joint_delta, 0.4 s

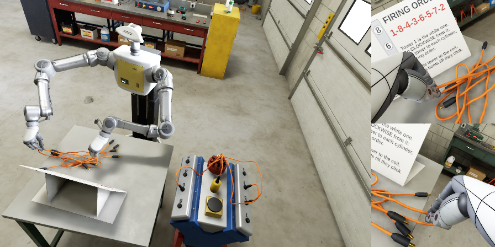R joints 64 59 -80 90 66 -33 48, 755 -252 78, -5 23 -97, 97 22 1, 0, tips 17 42 135, 18 54 135, 7 48 67, -11 47 60. L joints 47 36 -56 111 24 -78 80, 669 61 106, 6 -23 -97, -100 -5 -5, 0, tips 18 -46 134, 18 -55 135, 7 -49 68, -11 -47 60. Torso joints 774. Base. Camera 1325 742 1200, -73 -17 -66, -35 93 14

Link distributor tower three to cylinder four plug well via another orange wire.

Rt505537481i508466480m500500500r500500500 L497511509480514531480501t504465481i507535479m500501501r500500500 B500500500
